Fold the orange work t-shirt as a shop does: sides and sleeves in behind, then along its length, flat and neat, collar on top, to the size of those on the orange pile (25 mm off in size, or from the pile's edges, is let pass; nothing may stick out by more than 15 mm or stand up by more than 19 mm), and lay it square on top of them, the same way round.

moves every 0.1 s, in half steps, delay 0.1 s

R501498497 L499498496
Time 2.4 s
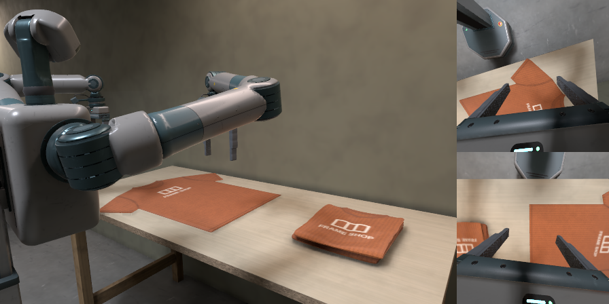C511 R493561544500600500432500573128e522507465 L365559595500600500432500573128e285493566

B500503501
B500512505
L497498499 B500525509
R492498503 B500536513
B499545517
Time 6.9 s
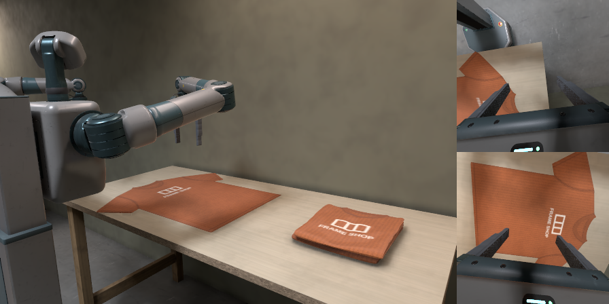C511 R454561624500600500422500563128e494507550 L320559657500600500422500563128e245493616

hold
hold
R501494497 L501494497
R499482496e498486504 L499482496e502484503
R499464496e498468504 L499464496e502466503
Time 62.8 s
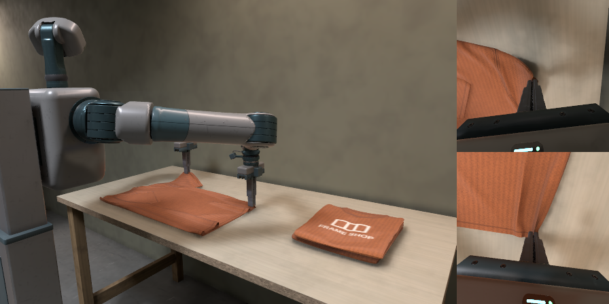C511 R523620577501600501563499578002e523530494 L442608682500600501563499578002e360535654

R492478491503500498500 L465430461500500500500
R491478489 L461432454500500500500
R491480487503500498500 L456436447
R489480486502500496500 L450440442500500500500
R489482486504500495500 L445446438
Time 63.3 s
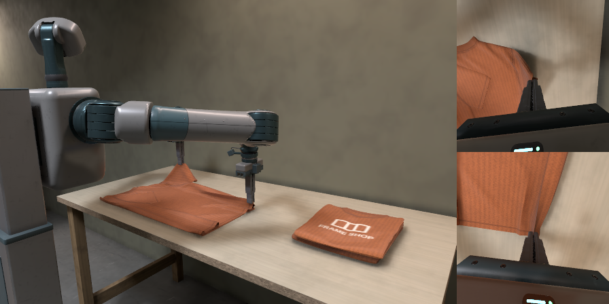C511 R521616575502600503563497578002e524528490 L435594673501600502562498578002e348530658

R486484485504500495500 L441452431501500497500e442480514
R485486484507500496500 L438462426
R485488484507500496500 L437468422
R486490483507500496500e502492477 L435480418500500500500
R486494483507500496500 L435488418502500499500
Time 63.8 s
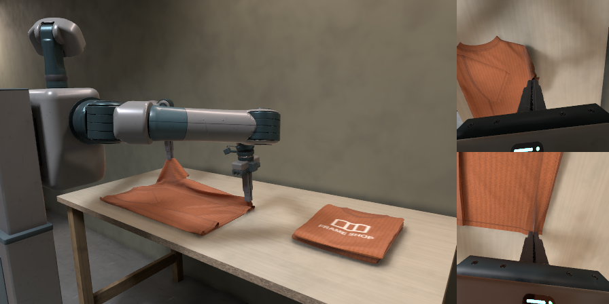C511 R519613572505600507563491578002e525527484 L423585658502600503562496578002e335527660

R486496483508500495500 L433498419502500499500
R485498484507500493500 L433508419502500499500
R486500483509500492500 L434516421502500499500
R485502484509500492500 L438524423502500499500
R487504484510500493500 L443532430501500497500
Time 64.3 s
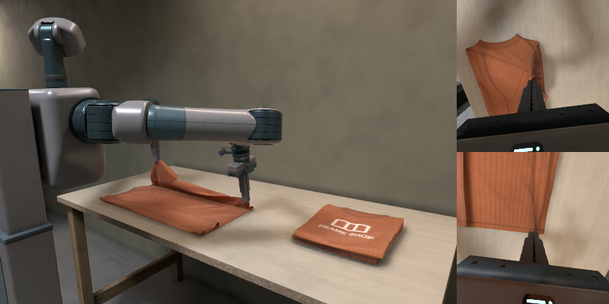C511 R516613569510599512562485577002e525527479 L410586643504600506562493578002e326528660

R489506486510500493500 L447538434501500497500
R490508488509500492500 L452544441502500496500
R490510488509500492500 L455548446
R491510489509500492500 L461550451503500498500
R492510491510500493500 L464550456
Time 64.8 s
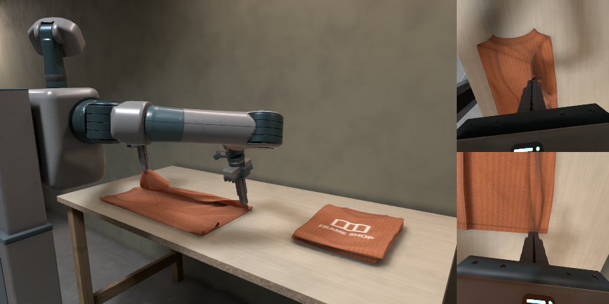C511 R514615566515597519561475575002e525529473 L399595628506600508562490578002e318535659

R493510493510500493500 L469550463503500498500e487528494
R493510493508500495500 L475550469
R494508494507500493500 L479548475503500498500
R494508494507500493500 L482544480
R495508496507500493500 L485540484503500498500
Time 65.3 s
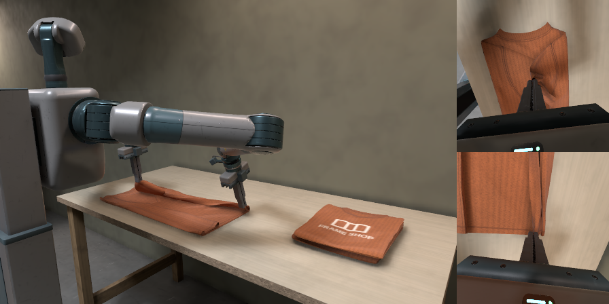C511 R513617565520595525559468574002e524531469 L393606622507599510562487578002e315541658

R495506496 L489534486
R496502498505500497500
R499500498 L497510495501500497500
hold
R499498498500500500500
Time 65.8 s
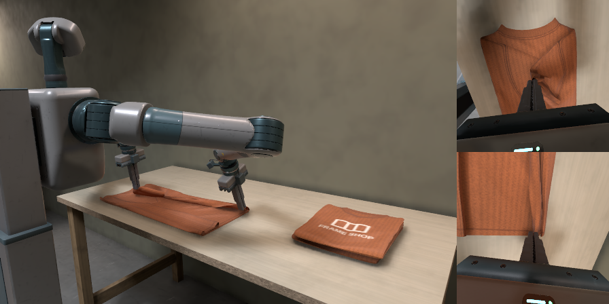C511 R512618564523593528559464573002e524532468 L392612620509599511562486577002e314545657

hold
hold
R497498499502500499500 L497502499
R495500496503500498500 L496506498
R493502493506500494500 L495514496502500499500
R491502489509500492500 L495518496503500498500
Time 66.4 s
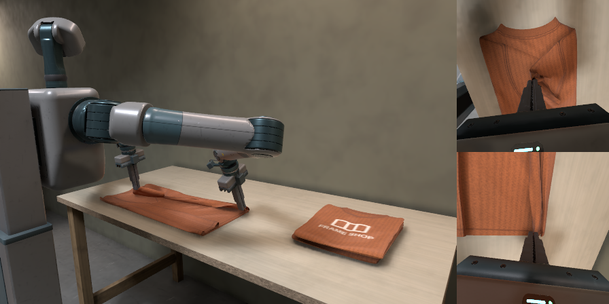C511 R512619564523593529558463572002e524532467 L392612620509599511562486577002e314545657

R490504488511500491500 L495522496
R490502488511500491500 L495522496503500498500
R491502489510500493500 L497520495
R492500491508500495500 L498514497
L498508497
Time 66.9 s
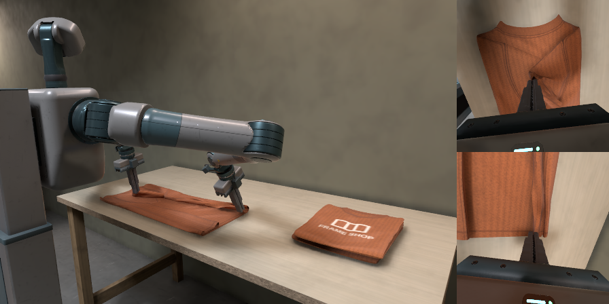C511 R510620562528589535556455569002e523535463 L391617619510599513561483577002e313549656

hold
hold
hold
R496498498500500500512 L497498499502500499512
R496498498500500500520 L496498498502500499520
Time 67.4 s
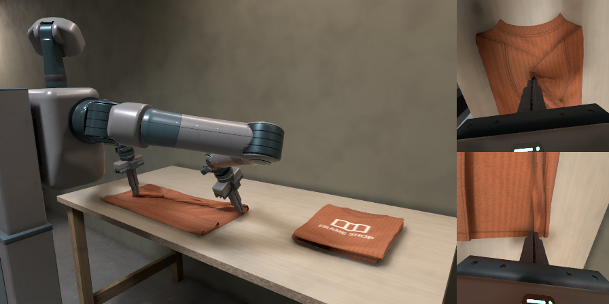C511 R510620561529588537556453569002e523535462 L391618619510599513561483577002e313549656

R495498496
R496496493500500500529 L495496496500500500509
R493492490 L495492496
R491488489498500501529 L494488494500500500505
R490482488497500502500 L496484493
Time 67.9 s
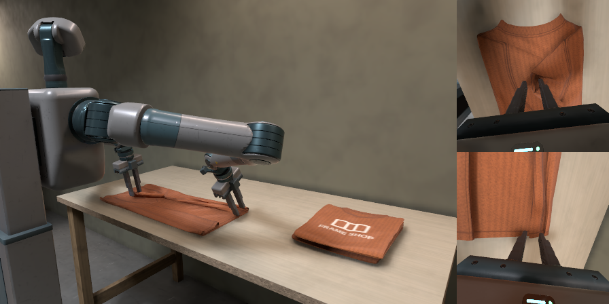C511 R509619560529589536556454569036e523535461 L390617618511599514561483577036e313549656

R490478488493500504500 L496480493
R490470488492500505500e504472507 L498472497498500501500
R490462488488500508503e505468508 L499464498497500502503
R487450487486500511500 L501454502495500503500
R487438487483500514500 L501446502495500503500
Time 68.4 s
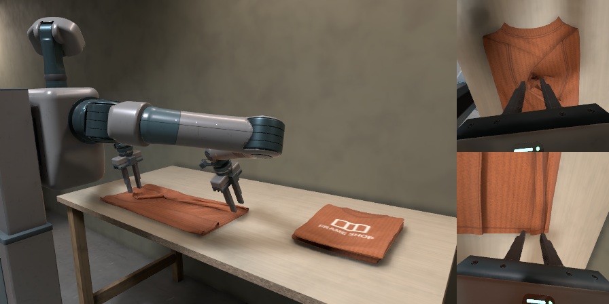C511 R507614558525591531557460571039e523531461 L390612617510599513562484577039e314546657

R487426487479500516500 L503438505494500506500
R487424487479500516500 L504434507493500507500
R490442492484500513500 L503450505
hold
hold
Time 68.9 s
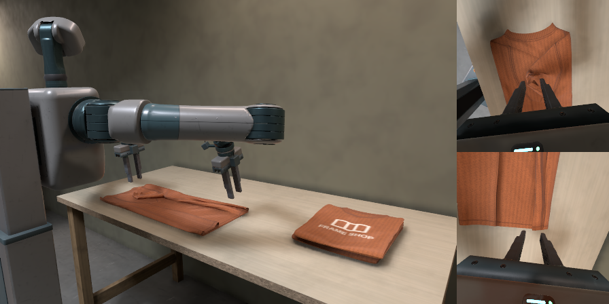C511 R505600556515597519561475576039e524522464 L391600619506599508562490578039e316538659

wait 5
R499500498
hold
hold
hold
R500500507502512503506 L505500504500510500505
R500502514502522506511 L513502508499518503510
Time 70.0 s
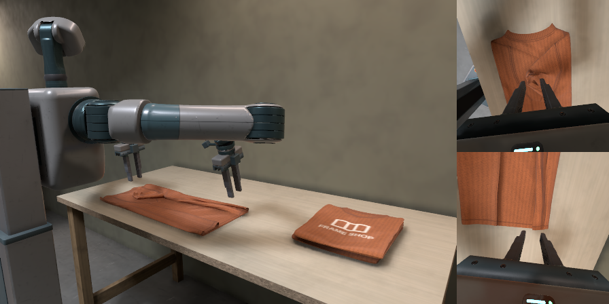C511 R505600555515597519561476575039e524523464 L391600619506599508562490578039e316538659

R500504522501532509500 L518506512499524503500
R501506523501534509505 L518506512499526503504
R501508523501536509500e504498536 L518508512499526503500
R500508522501536509505e504500536 L518506512499526503504e511494502
R500506522501536509500 L518508512498526504500
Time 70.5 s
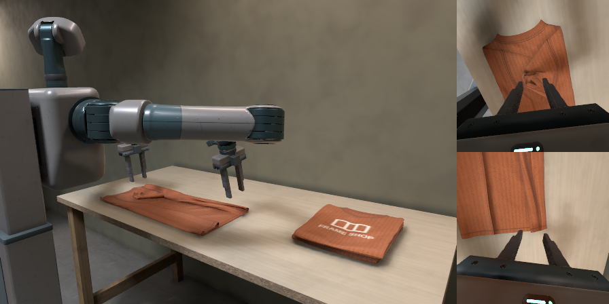C511 R506602560513598516578480559061e525523470 L395602621505600507575492566057e318538659

R500508522499538510505 L518506512499526503504
R500510522499538510500 L517510511499526503500
R500510522499538510505 L517510511499526503504
R498510523500536507500 L517510511499526503500
R498512523500536507505 L515510509499526503503
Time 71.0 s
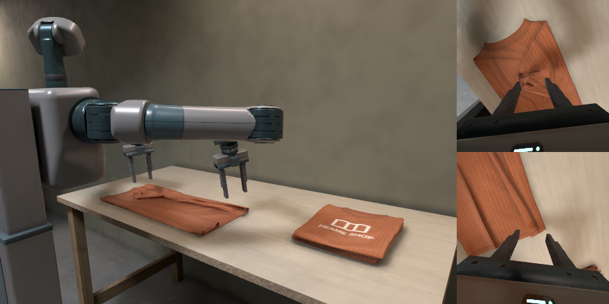C511 R506604565510599512593487535070e525525477 L399604624503600505586495550065e321537659

R498512523500538507500 L514512510498526501500
R497512521500538507505 L513512508498524501504
R499512520499538506500 L511514510498524501500
R499514520497538507505 L512512507499524503503
R499514520497538507500 L512514507499524503500
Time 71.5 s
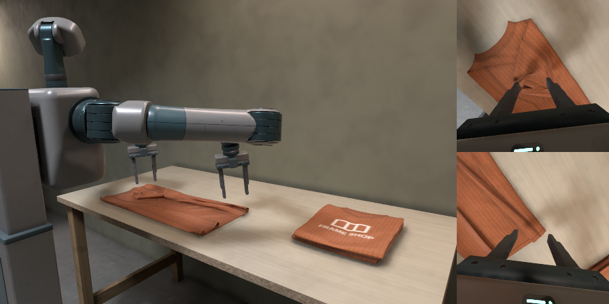C511 R506607570507599509599492508086e525528483 L402607626502600503594497533075e323538659

R497516521498540508506 L512514507498524501503
R495516522497540507500e496508538 L510514508498526501500
R496518524497542507505 L509514506498526501503
R496518524497542507500 L509516506498526501500
R495520522497542507504 L509518506498526501500
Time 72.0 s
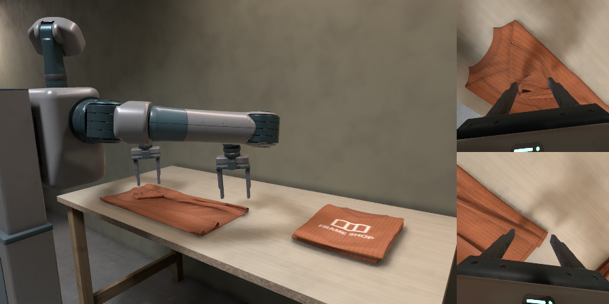C511 R506611575504600505598497479096e524530490 L405610628501600501599499515081e326539659

R496520519496542505500 L508518505498524501500
R496520519496540505504 L508518505498522501504
R496520517495536503500 L507520503500518500500
R497522514497530502500 L504520502500516500500
R497522509497526502500 L502520503500512500500
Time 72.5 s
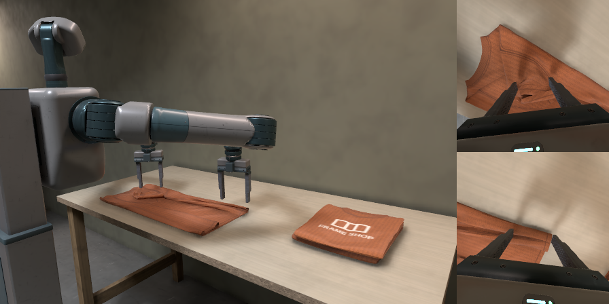C511 R505616579501600501587500451104e523533497 L407614629500600500600500499085e327541659

R497520507498522501500 L501520502500508500500
R498520504500518500500 L500522500
R498520501500514500500 L499522498500502500500
R499522498500510500500 L499524498
R499520498500506500500 L499522498
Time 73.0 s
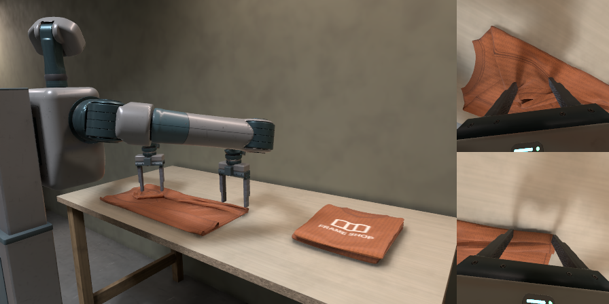C511 R505620580500600500579500439104e522536499 L407619630500600500600500494085e327543658

R499514498 L499516498
R499506498502502499500
hold
hold
hold
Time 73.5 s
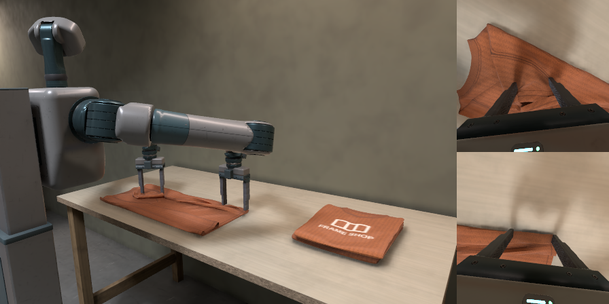C511 R505623580500600500578500437104e522537498 L407622630500600500600500493085e328544658

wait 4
R494498494 L497498492500500500503
R490498488 L495498484500500500505
R485498484 L492498477
R482498480 L490498473500500500504
R481500479 L489498469
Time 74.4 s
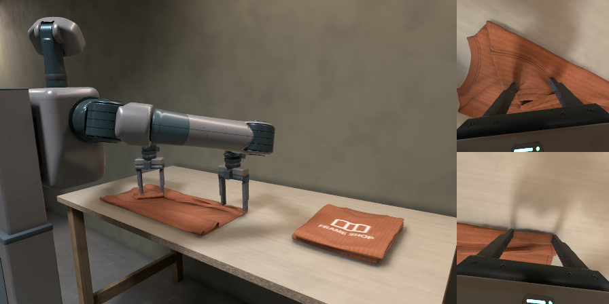C511 R504623578500600500578500437104e522537497 L406622627500600500600500493094e328545658

R479500475 L488498467500500500503
R478500474 L487498465
R475498473e502496489 L487498461500500500505
R475498473 L485500459
R474498471 L485500459500500500504
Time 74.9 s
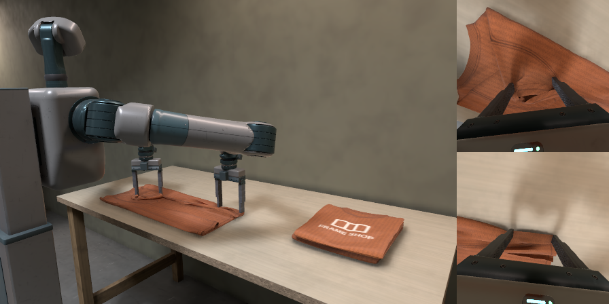C511 R499623573501600500578500437104e523537493 L404622620500600500600500494102e328546657

R473498473 L485500459
R474500471 L485498459500500500504e512500500
R474500471 L485498459e512502500
R474500471 L485498462500500500504
R474498474 L485498462
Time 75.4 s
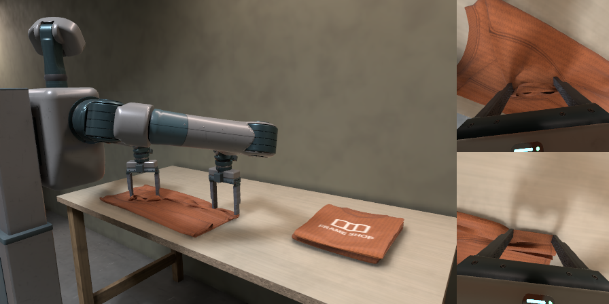C511 R494623568501600501578500437104e523537489 L402622612500600500600500494114e330547657

R475498476 L486498464500500500503
R476498478 L487498465
R479500478 L489500469500500500503
R482498480 L491500472
R485498484 L492500477
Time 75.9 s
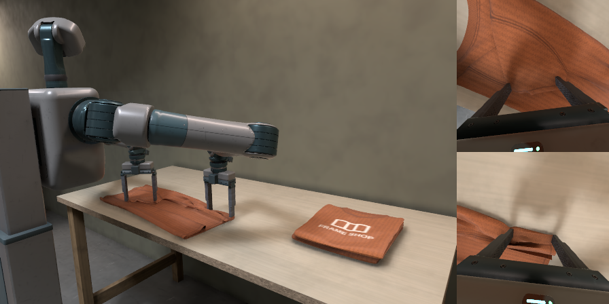C511 R490623563500600500578500437104e523538486 L399622605500600500600500494120e332549656

L492498484
hold
R496500498
hold
hold
hold
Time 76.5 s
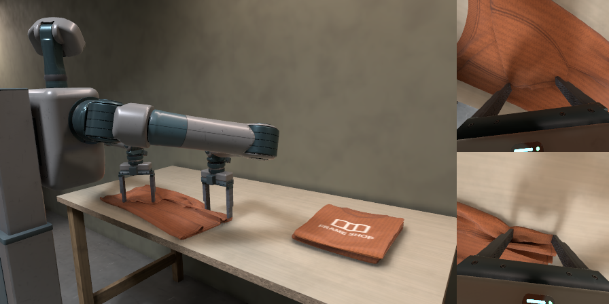C511 R488623561500600500578500437104e523538486 L398622602500600500600500494120e333550656

R502498503
R505498508
R511498514
R516498518
R519498521
R521498522500500500500e499494517
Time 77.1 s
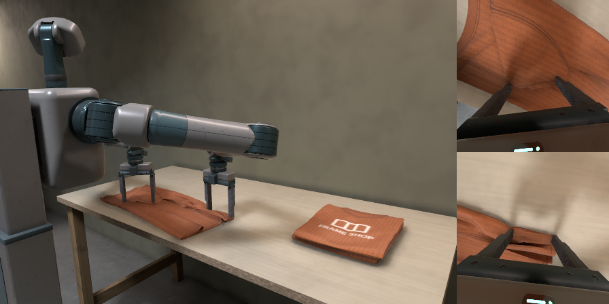C511 R491623564500600500578500437104e523538488 L398622602500600500600500494120e333550656

R521500522e499494520
R522500524
R522500524
R524498525
R525498527
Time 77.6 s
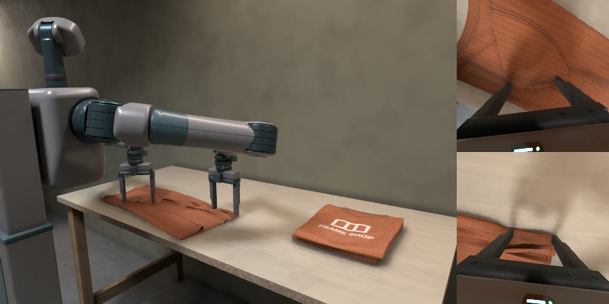C511 R496623570500600500578500437104e523537491 L398622602500600500600500494120e333550656

R525498527
R525498527
R522498526
R521498525
R521498525
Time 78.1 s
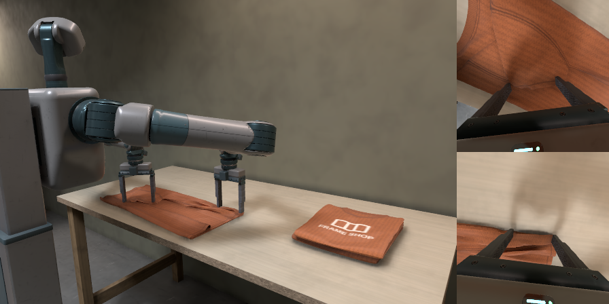C511 R501623575500600500578500437104e522537495 L398622602500600500600500494120e333550656

R520498523
R519498521
R516498518
R511498514
R508498509
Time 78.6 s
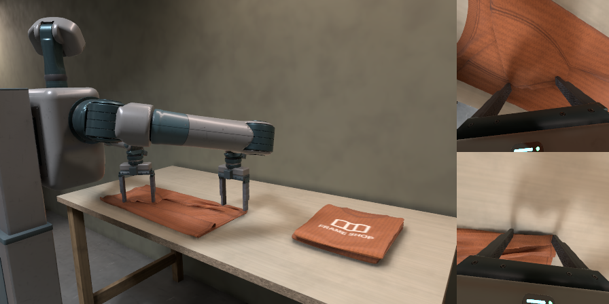C511 R505623580500600500578500437104e522537498 L398622602500600500600500494120e333550656

hold
hold
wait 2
R497490499 L499492498
R497478499 L499482498
R499468498 L499474498
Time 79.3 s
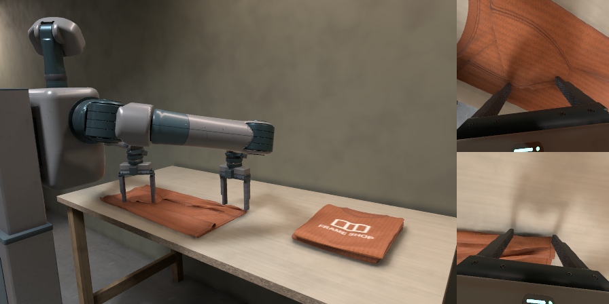C511 R506622581500600500578500437104e522537499 L398621602500600500600500494120e333549656

R499462498 L499468498
R499460498 L499464498
R499458498 L500462500
R498458497500498500500 L500460500
R500456493500496500493e503474498 L504456502500502500491
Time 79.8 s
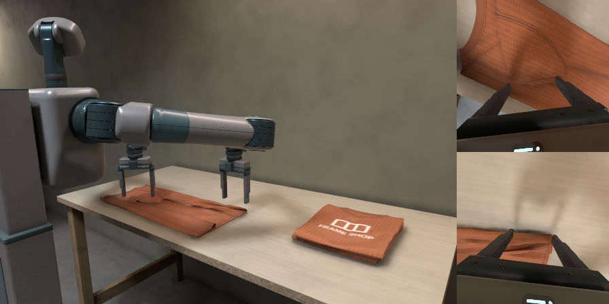C511 R506614580500600500578500437104e522533498 L398614602500600500600500494120e334545657

R504458481500492500500 L510454505498504501500
R508458468500486500490 L520452509498508501481
R514460452500478500500 L529452515500512500500
R518462440500470500487 L538452518500514500486
R521462429500464500500 L546454523500518500500
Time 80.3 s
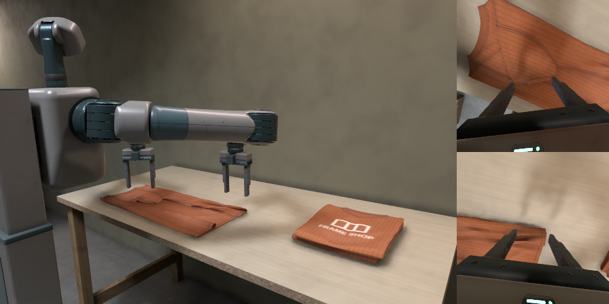C511 R508605573500600500585500447074e524528490 L403604605500600500599500487086e337538658

R524464423500462500487 L551456527500520500486
R525468417498460501500 L553456530500520500500
R526472416498460501489 L554458527500520500488
R524476420498460501500 L551460527502520499500
R522478428500464500500 L547466524502518499500
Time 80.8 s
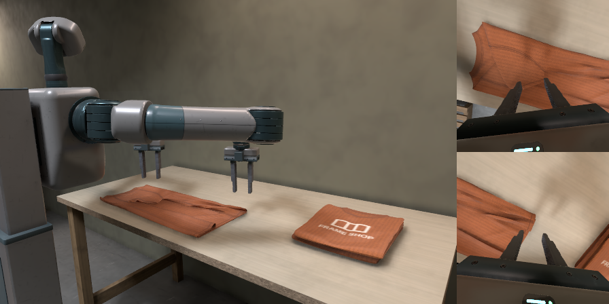C511 R514599557500600500597500474050e525524472 L414595611499600500596501473060e344531658

R513484451500476500500 L530476516
hold
R499496491 L502496503
hold
hold
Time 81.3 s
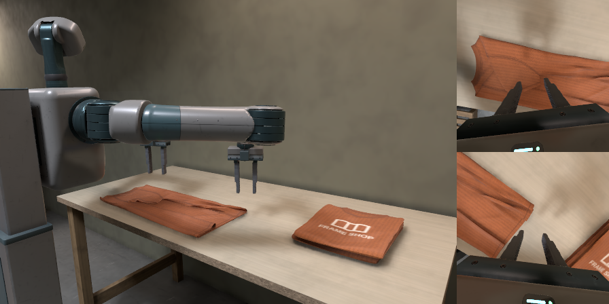C511 R516597550500600501599500484050e524523465 L418592613499600500595501468060e347529658

hold
R493504504499486498500
R489510512499472498500
R485516517500460500500e502502529
R484520520500456500500
R484522520500454500500
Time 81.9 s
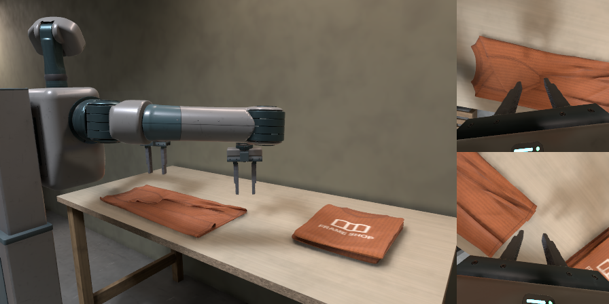C511 R515600552500600500600500500050e524524468 L419592613500600500595501468060e347529658

R481522519500454500500
R483524518500454500500
R481526519500452500500
R483528521500454500500
R483528521502456499500
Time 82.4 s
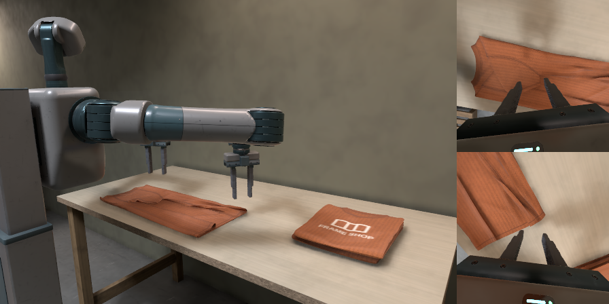C511 R512605556500600500594500534050e525526474 L419592613500600500595501468060e347529658

R484528520502458499500
R485528517502458499500
R485530517500460500500
R486530519500462500500
R486530519500464500500
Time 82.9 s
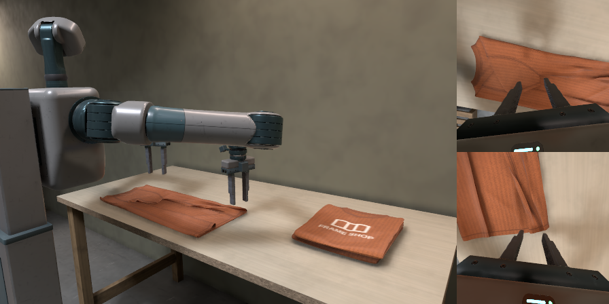C511 R509612560500600500579500561050e525530479 L419592613500600500595501468060e347529658

R488530518500466500500e499512527
R488530515500472500500e499508527
R490528511500478500500
R494524506
R496524501502494499500
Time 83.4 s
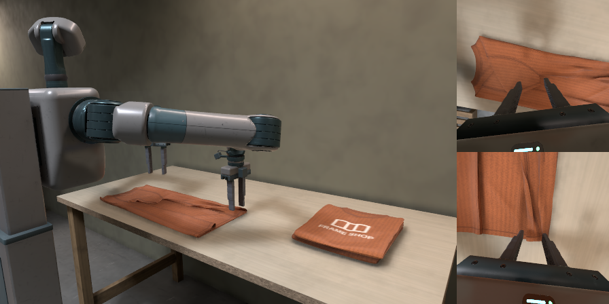C511 R507619564500600500564501577050e524532483 L419592613500600500595501468060e347529658

R496520501
R497516499
R497510499
hold
hold
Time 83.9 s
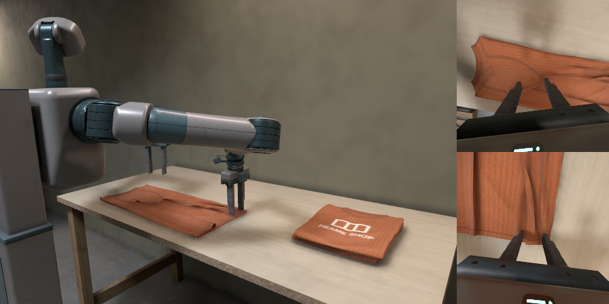C511 R506623564500600500563500578050e524534483 L419592613500600500595501468060e347529658

hold
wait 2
R496498498500500500497
R495498496500500500492
R494498494
R494498494500500500495
